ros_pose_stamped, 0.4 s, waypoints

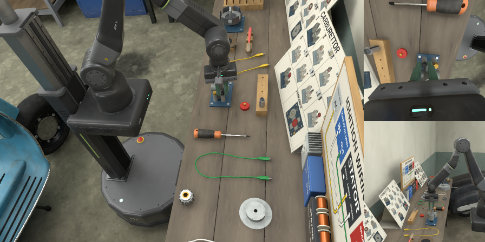R 497 30 906, 0 0 -100, -98 -18 0, 16. Base. Camera 635 -717 1732, -25 57 -78, 97 18 -18
pose: {position: {x: 0.4968, y: 0.0298, z: 0.9064}, orientation: {x: 0.767, y: -0.641, z: 0.001, w: 0.001}}
gripper: {position: 0.0163}
base: {forward: 0.0000, left: 0.0000, turn_left: 0.000}

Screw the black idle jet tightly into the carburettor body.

pose: {position: {x: 0.4969, y: 0.0295, z: 0.9068}, orientation: {x: 0.975, y: -0.224, z: 0.001, w: 0.001}}
base: {forward: 0.0000, left: 0.0001, turn_left: 0.000}
